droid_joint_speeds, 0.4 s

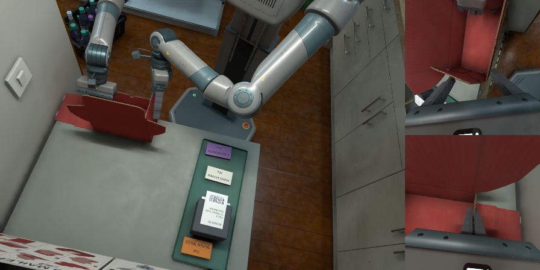R joints 18 40 -32 99 38 -62 10, 629 -303 869, 48 19 -85, 36 -93 0, 2. L joints 58 -7 -97 95 35 -107 49, 483 -135 940, 44 18 -88, -68 -58 -45, 109. Torso joints 892. Base. Camera 960 189 1909, -44 -10 -89, -51 85 15

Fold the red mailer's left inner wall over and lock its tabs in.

[0.00, 0.00, 0.00, 0.00, 0.00, 0.00, 0.00, 1.00, 0.05, 0.01, 0.15, -0.30, 0.40, 0.37, -0.72, 0.26, 0.000, 0.000, 0.000, 0.000]
